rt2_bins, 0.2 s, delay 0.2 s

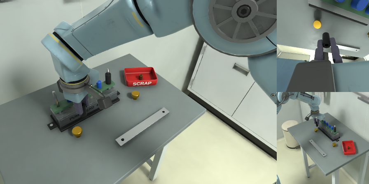R 640 201 116, 0 0 -100, 48 -88 0, 17. Camera 297 335 527, 50 -52 -69, -65 -75 8

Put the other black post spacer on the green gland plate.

0 149 139 145 129 129 146 255
